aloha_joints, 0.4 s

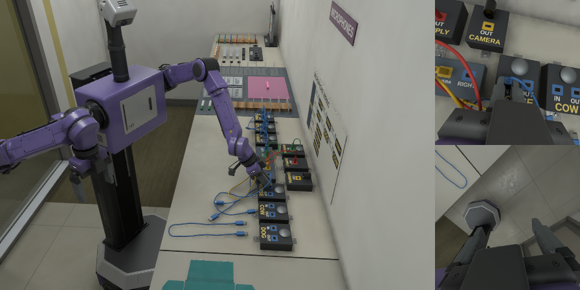R joints 80 97 128 120 -14 -148 86, 347 -428 290, 0 0 -100, 0 -100 0, 94. L joints 120 -10 18 78 -63 -42 114, 658 134 59, 51 28 -81, 47 -88 -1, 15. Torso joints 725. Base. Camera 1071 -911 951, -44 71 -54, 85 53 0
[2.088, -0.174, 0.306, 1.369, -1.091, -0.725, 1.985, 0.16, 1.394, 1.702, 2.227, 2.092, -0.242, -2.589, 1.508, 1.00, 0.725, 0.000, 0.000, 0.000]

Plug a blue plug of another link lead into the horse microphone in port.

[2.090, -0.172, 0.308, 1.368, -1.088, -0.728, 1.980, 0.30, 1.394, 1.704, 2.225, 2.094, -0.245, -2.585, 1.504, 1.00, 0.726, 0.000, 0.000, 0.000]
